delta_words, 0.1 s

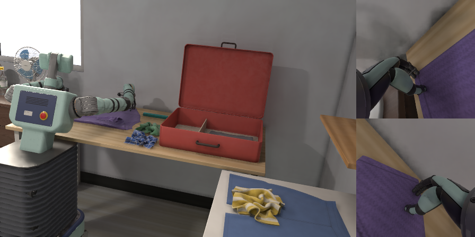R -298 733 2404, 0 100 0, 25 0 97, 36, tips 13 15 104, 18 64 105, 3 64 105. L -822 733 2457, 0 100 0, -8 0 -100, 31, tips 13 -17 105, 18 -61 105, 4 -60 105. Base. Camera 748, 2 31 95, 100 -8 0

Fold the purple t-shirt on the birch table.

R left 1 down 1 open 1t500500500i500500500m500500500 L down 1 close 1t500499499i500500500m500500500 B500500500
